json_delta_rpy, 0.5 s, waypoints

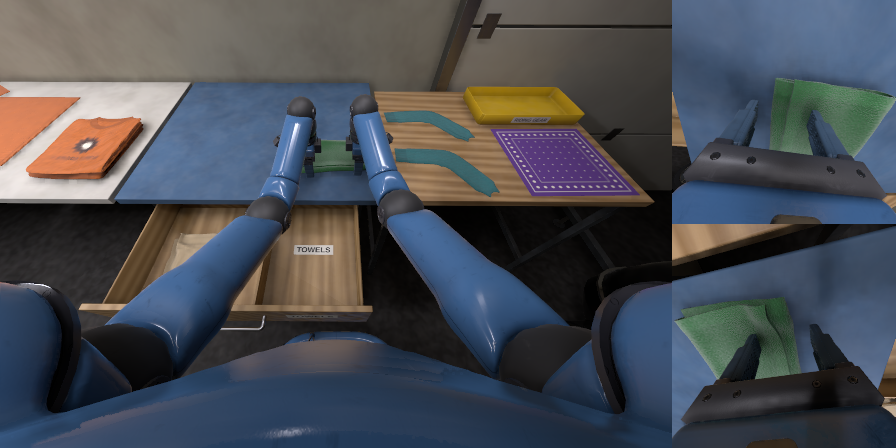R 733 -77 830, 12 0 -99, -99 0 -12, 70. L 725 95 828, 12 0 -99, 99 4 12, 70. Base. Head 0 57. Camera 100 0 1404, 54 0 -84, 0 -100 0

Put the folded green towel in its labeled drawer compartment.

{"right": {"position": {"x": 0.2, "y": 0.1, "z": -0.8}, "rotation": {"roll": 0.0, "pitch": -0.2, "yaw": 0.2}}, "left": {"position": {"x": 0.3, "y": 0.0, "z": 0.5}, "rotation": {"roll": 0.0, "pitch": -0.5, "yaw": 0.0}}, "base": {"forward": -0.5, "left": 0.2, "turn_left": 0.0}, "head": {"pan": 0.1, "tilt": 0.0}}
